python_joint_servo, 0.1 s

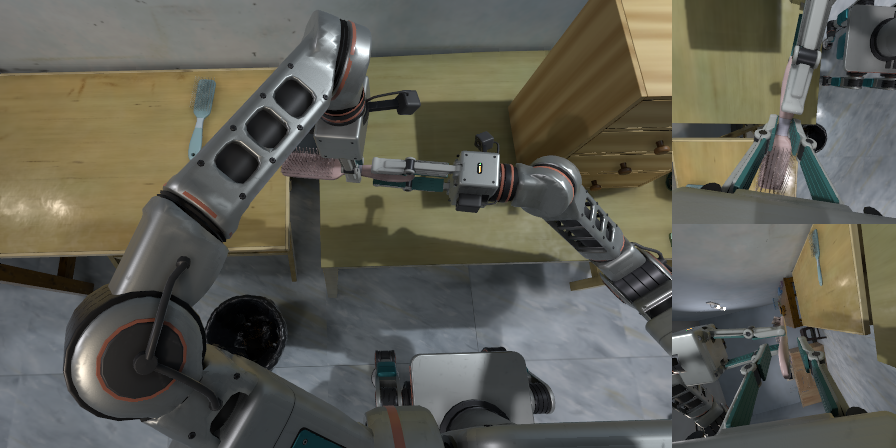R joints 63 -2 -48 98 -134 55 62, 560 256 1017, 18 97 -14, -2 -14 -99, 45. L joints -23 139 43 94 -74 97 -96, 571 306 1023, -5 -14 -99, -98 18 2, 21. Torso joints 178. Camera 294 346 1649, 27 -1 -96, -3 -100 0
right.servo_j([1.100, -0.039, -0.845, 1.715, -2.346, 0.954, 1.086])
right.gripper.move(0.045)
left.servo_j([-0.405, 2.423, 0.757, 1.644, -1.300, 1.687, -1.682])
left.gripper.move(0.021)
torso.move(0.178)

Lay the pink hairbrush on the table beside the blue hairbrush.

right.servo_j([1.090, 0.005, -0.832, 1.776, -2.342, 0.977, 1.098])
left.servo_j([-0.400, 2.397, 0.727, 1.623, -1.316, 1.702, -1.735])
left.gripper.move(0.000)
